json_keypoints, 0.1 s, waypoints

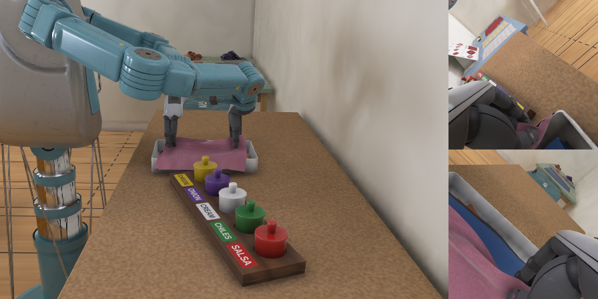R 525 -226 85, 0 0 -100, 18 98 0, 0, tips 15 32 124, 21 44 124, 4 45 125. L 348 -201 85, 0 -1 -100, 15 99 -1, 0, tips 21 -46 122, 21 -61 124, 7 -48 126. Base. Camera 216 -1359 458, 23 92 -32, 97 -23 3
{"right": {"points": [525.4, -226.4, 204.7, 523.4, -236.2, 84.7, 526.9, -216.5, 84.7], "thumb": [15.2, 32.4, 123.8], "index": [21.1, 44.2, 123.5], "middle": [4.1, 44.8, 124.6]}, "left": {"points": [347.6, -200.2, 205.3, 349.0, -190.9, 85.3, 346.0, -210.7, 85.4], "thumb": [21.2, -45.5, 121.6], "index": [21.3, -60.6, 123.6], "middle": [7.5, -48.0, 126.1]}, "base": [0.0, 0.0, 0.000]}

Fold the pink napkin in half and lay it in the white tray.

{"right": {"points": [529.4, -203.7, 196.5, 527.5, -213.5, 76.5, 531.1, -193.8, 76.5], "thumb": [17.4, 56.8, 114.5], "index": [18.5, 30.5, 116.6], "middle": [5.0, 38.5, 121.2]}, "left": {"points": [351.7, -178.0, 197.2, 352.8, -167.8, 77.2, 349.8, -187.6, 77.2], "thumb": [18.0, -61.5, 114.2], "index": [20.3, -51.4, 120.3], "middle": [4.8, -39.0, 120.5]}, "base": [0.0, -0.1, 0.000]}
